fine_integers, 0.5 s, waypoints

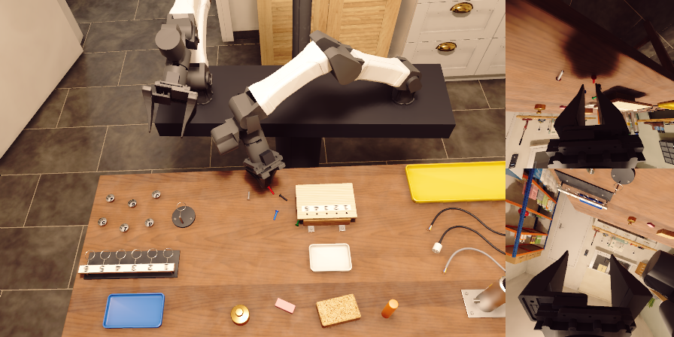R 318 -327 220, 95 -9 -31, 1 96 -26, 75. L 347 -94 32, 46 32 -82, -62 78 -4, 20. Camera 937 -18 1008, -54 -10 -83, -6 100 -7
31787,-32722,21977,-1714,18879,-2582,7500,34663,-9399,3190,-8580,24048,2082,1996

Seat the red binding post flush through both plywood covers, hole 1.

31792,-32726,21987,-1722,18884,-2577,7500,34402,-8804,1363,-8301,24119,2675,1996
